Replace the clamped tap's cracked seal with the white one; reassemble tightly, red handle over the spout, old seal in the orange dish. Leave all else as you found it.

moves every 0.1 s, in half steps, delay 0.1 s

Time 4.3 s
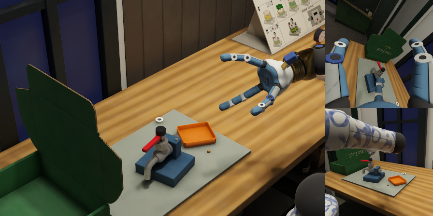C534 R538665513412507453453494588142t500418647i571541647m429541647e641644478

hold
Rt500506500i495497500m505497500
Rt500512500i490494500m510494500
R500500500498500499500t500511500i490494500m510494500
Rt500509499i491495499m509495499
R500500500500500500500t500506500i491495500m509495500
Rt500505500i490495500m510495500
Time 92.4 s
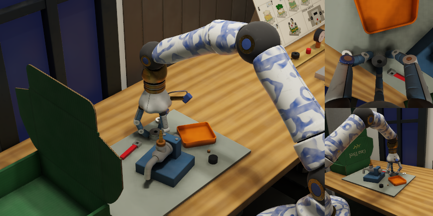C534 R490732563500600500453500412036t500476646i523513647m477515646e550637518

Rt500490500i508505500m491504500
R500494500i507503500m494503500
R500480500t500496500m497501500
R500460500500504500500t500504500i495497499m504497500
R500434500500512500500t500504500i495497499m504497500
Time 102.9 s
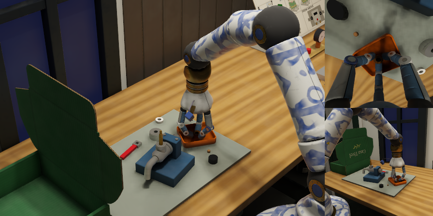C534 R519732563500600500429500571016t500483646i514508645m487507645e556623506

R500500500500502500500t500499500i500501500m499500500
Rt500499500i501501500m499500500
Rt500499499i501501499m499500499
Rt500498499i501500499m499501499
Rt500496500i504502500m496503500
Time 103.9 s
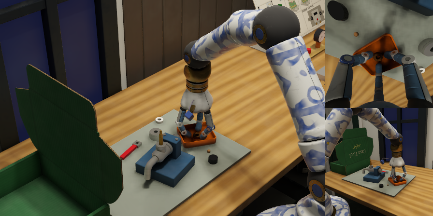C534 R519729563500600500430500571030t500476646i520511646m480512646e557622505

R500448500
R500456500
R500470500
R500486500
hold
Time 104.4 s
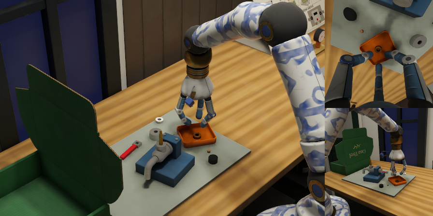C534 R519719563500600500430500571032t500476646i521512646m479512646e559619502

hold
Rt500499501i501500501m499501501
Rt500490503i509505503m491505503
Rt500471505i525514505m475515505
Rt500458503i540523502m460523502
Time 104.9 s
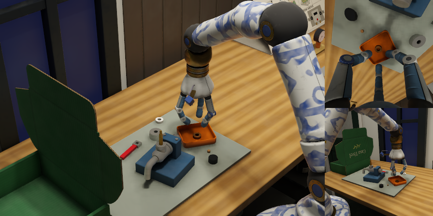C534 R519719563500600500430500571055t500464650i530517650m470517650e559619502

Rt500455497i540523497m460523497
Ri527516495m473516495
Rt500485496
Rt500495498
hold
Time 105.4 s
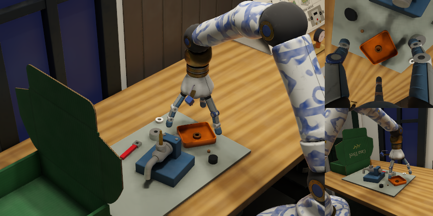C534 R519719563500600500430500571142t500419647i570541647m430541647e559619502

R499496502t500506499i498499499m502499499
R490490509t500513500i493496500m507496500
R479482515t500513500i491494500m510494500
R467478524t500509500i491494500m510494500
R458480532t500505499i491495499m509495499
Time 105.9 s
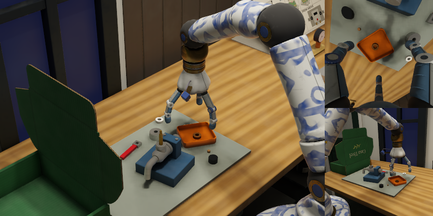C534 R514716566500600500430500571122t500433647i561535647m440535647e557621504

R455488537t500504499i491495499m509495499
R453496538t500504500i491495500m509494500
R451500538t500506500i490494500m511494500
R451504536t500507500i489494500m511494500
R455512535t500508500i490494500m510494500
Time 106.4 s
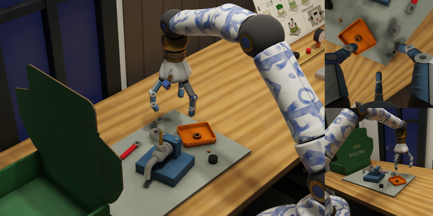C534 R501714576501600500430501571093t500441646i546526647m455526647e548633513

R459522534t500508500i490494496m510494495
R466532529t500508500i490494492m510494491
R474540520t500508500i489494489m511494488
R483538514t500510498i489494490m510494491
R490530509t500512493i490494494m509495495
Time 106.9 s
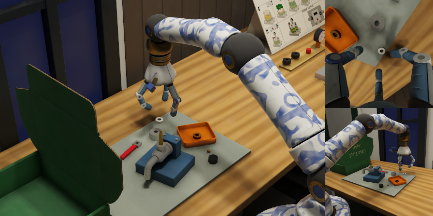C534 R493723582501600500430501571058t500454646i529517636m472516635e542646519

R495516503t500512489i497498497m503498498
Rt500512489i498499499m503498499
R500500500t500510493i498499499
Rt500507497m502499500
Rt500498503i495497498m504498498
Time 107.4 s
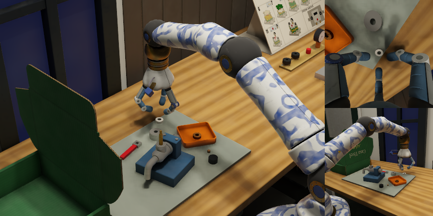C534 R492725583500600500430500571038t500472633i523513633m477513633e541647520

Rt500502500i488493493m512493493
Rt500499498i500500501m500500501
Rt500504498m496502502
hold
Rt500502500i503502501
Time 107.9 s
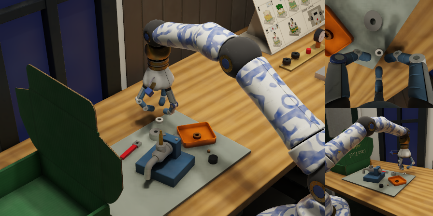C534 R492725583500600500430500571034t500474633i521512633m479512632e541647520

hold
hold
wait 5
R500510500
R500522500
R500532500
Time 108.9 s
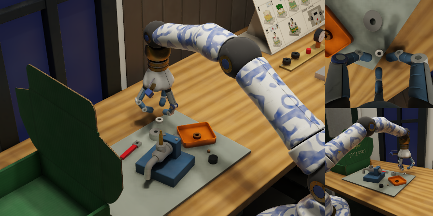C534 R492728583500600500430500571035t500475633i522513633m478513632e541648520

R500538500
R500532500
R498522500
R500516500
R500514500
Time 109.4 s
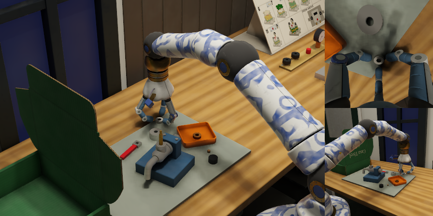C534 R492735583500600500430500571035t500475633i522513633m478513632e540651521

hold
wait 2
R500498500t500506500i496497500m504498500
R500496500
R500496500i496497500m504498500
Rt500503500i495498500m504498500
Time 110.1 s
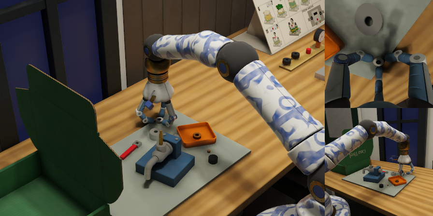C534 R492736583500600500430500571027t500480633i519511633m481511632e540651521

R500498500500502500500i495498500m504498500
Rt500503500i495498500m504498500
Rt500504500i498499500m504497500
Rt500500499i498499498m501499499
Rt500501498i495497497m504498497
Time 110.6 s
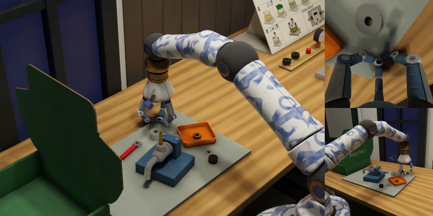C534 R492736583500600500431500572019t500483633i515509633m484509633e540651521

Rt500503497i493496495m506497495
Rt500503498i495497497m505498497
hold
hold
R500494500
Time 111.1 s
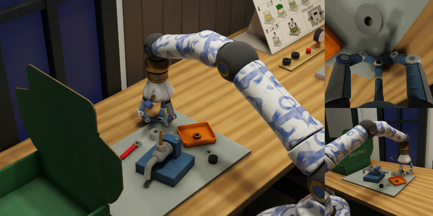C534 R492736583500600500431500572018t500482632i514508632m485509632e540651521

R500486500i495497497m505498497
R500480500t500503498
R500474500m505497497
R500452500
R500428498
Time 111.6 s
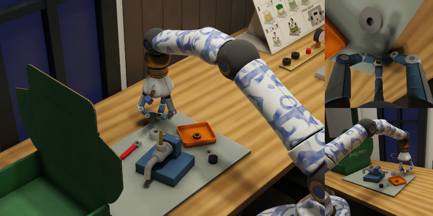C534 R492729583500600500431500572018t500482632i514508632m485508632e541648520

R501406496i494497496
R500394492t500504498
R499396471i494496496m506497497
R500408449
R502430421
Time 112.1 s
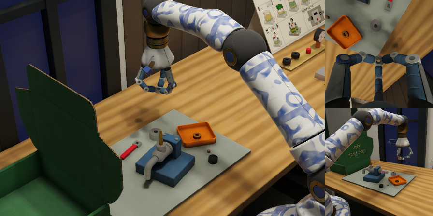C534 R492702577500600500431500572018t500482632i514508632m485508632e544637514

R504456401
R503472390
R503480388
R503482388
R503484388
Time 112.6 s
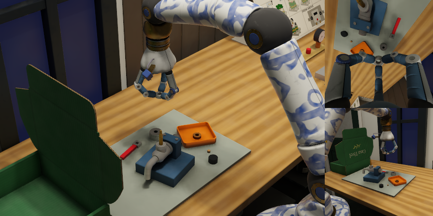C534 R493693548500600501431499572018t500482632i514508632m485508632e552617493

R503492390
R501498399
R501502426
R501506452
R501504477
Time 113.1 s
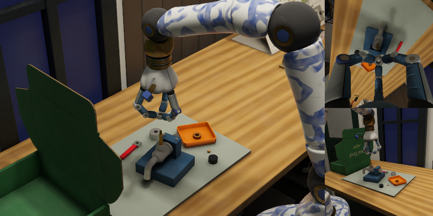C534 R494693525500600501431500572018t500482632i514508632m485508632e559610480

hold
hold
hold
hold
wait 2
R498516500
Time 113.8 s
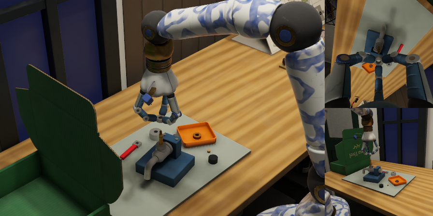C534 R494693524500600500431500572018t500482632i514508632m485508632e559610480

R498530500
R498532500
R500530498
R500528500
R500526500
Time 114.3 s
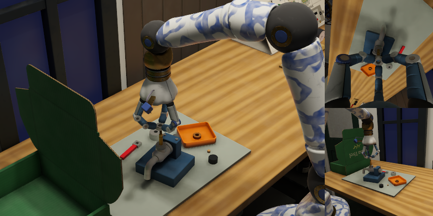C534 R494701524500600500431500572018t500482632i514508632m485508632e557611482

R502526500
R500526500
R500528500
R500534500
R500532498
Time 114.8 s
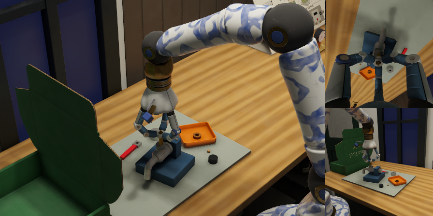C534 R494707524500600500431500572018t500482632i514508632m485508631e556612483

R498528499
R498520499
hold
hold
hold
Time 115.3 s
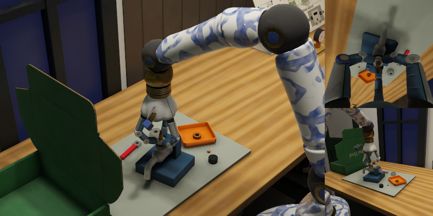C534 R494711524500600500431500572019t500482631i514508632m485508631e555613483

R500504500t500502499i497498498m503499499
R502504500t500500501i499500500m501500500
Rt500499500i501500500m499500500
Rt500498500i501501500m498501500
R500502500t500497500i502501500m498501500
R500498500t500497500i502501500m498501500
R500484500t500497500i504502500m497502500
R500472500t500504501i498499501m501500501
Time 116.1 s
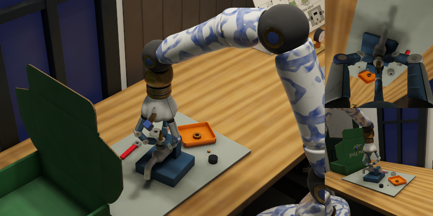C534 R494710524500600500431500572026t500478632i517510632m482510631e555612483

R500480500t500506501m503499501
hold
Rt500504500i497498500m504498501
Rt500500499i499499499m501500499
Rt500502499i496498498m504498498
Rt500499500i499500500m501500500
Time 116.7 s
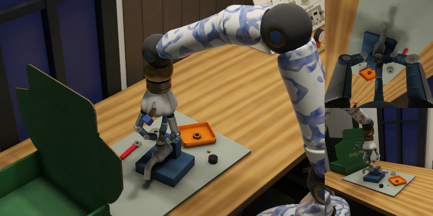C534 R494707524500600500431500572014t500485632i513507632m486508631e556612483

Rt500502499i497498499m503498499
Rt500504498i495497497m505497497
R500506500t500500501i500500501m500500501
R500512500t500499502i502501502
R500516500i503502502
R502516500
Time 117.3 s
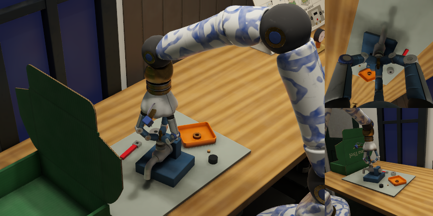C534 R494709524500600500431500572011t500486632i511506632m488507632e555612483

R500522500i502501501
R500526500
R500524500i502501502m499500502
R500526500i503501503
R500528500t500499501i500500501m500499501
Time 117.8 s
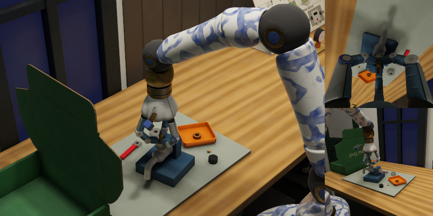C534 R494711524500600500431500572011t500486631i511507630m488507631e555612484

Rt500501500i497498499m503498499
Rt500504500i495497498m505497498
hold
Rt500503501
hold
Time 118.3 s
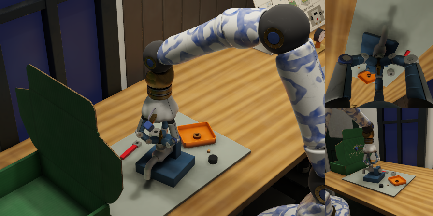C534 R494712524500600500431500572006t500488628i509506628m490506628e554613484

R500520500
R500510500
R500496500
R500474500
R500448500t500502500i497498499m503498499
R500434498i498499499m502498499
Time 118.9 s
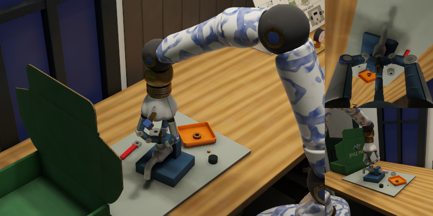C534 R494708524500600500431500572006t500488631i509505630m491506630e556612482

R500436500t500500501i499499501m500499501
R500452500t500496503i505503504m495503504
R500468500
R500484500
hold
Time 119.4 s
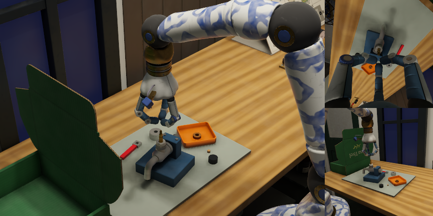C534 R494694524500600500431500572011t500486632i511507632m488507632e559610480

hold
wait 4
Rt500497502i503501502m498501502
Rt500485510i515508511m485508511
Rt500461517i536521517m464520517
Rt500447513i544526513m456526513
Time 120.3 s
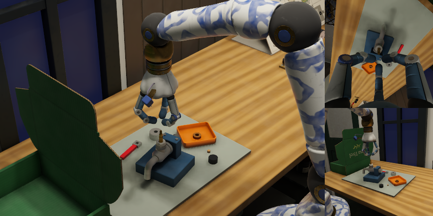C534 R494694524500600500431500572032t500476640i521512640m479512640e559610480

Rt500452503i540523503m460523503
Rt500473497
Rt500486496i514508496m486508496
hold
hold
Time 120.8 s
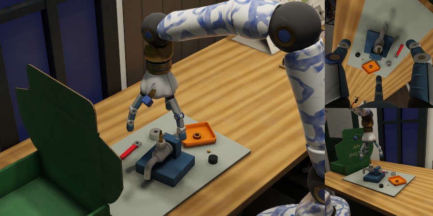C534 R494694524500600500431500572142t500420647i568539647m431539647e559610480

R500488502500488500500t500501500i500500499m500500499
R500478508500474500500t500513500i494497500m506497500
R497484531500450500500t500514500i489494500m511494500
R495498557500428500500t500511500i489494500m510494500
R493514574498420500500t500507500i490494500m510494500
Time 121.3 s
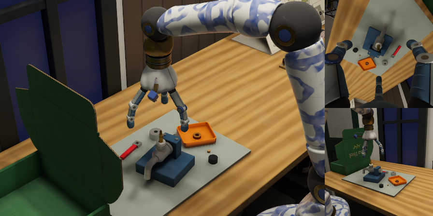C534 R493691528500600500413500549125t500431647i562536647m438536647e558611484

R494524579498418500500i490494500m510494500
R493530584500416500500t500504500i490494500m510494500
R493532584500416502500t500505500i490494500m510494500e485540567
R494536579500416502500t500507500i490494500m510494500e489544568
R495542575500418502500t500508500i490494500m510494500
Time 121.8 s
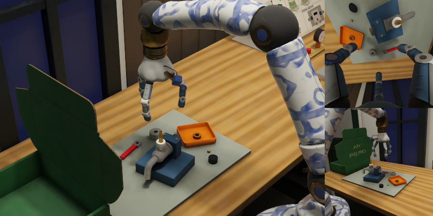C534 R491699551500600499404500473097t500439647i547527647m453527647e552622502

R494554561500422500500t500509500i490494500m510494500
R496568544502430500500t500509500i490494500m510494500
R497576523502440501500t500509500i490495500m510494500
R500576508500450502500t500509500i495497500m505498500
R500562502500464502500t500512500i496498500m504498500
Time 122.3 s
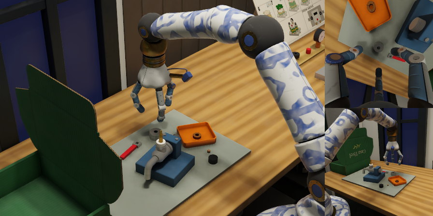C534 R490716563500600500441500419065t500453647i532519647m468518647e550633513

R500542500502478500500t500512500
R500520498502490500500t500502499i494497498m506496498
Rt500502500i499500500m501499500
Rt500502500i501500500
hold
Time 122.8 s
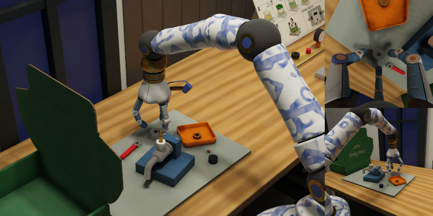C534 R490724563500600500453500411052t500463647i528516646m472516646e550634515

Rt500502500m499501500
hold
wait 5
R500510500498500500500
R498522499
R498528499
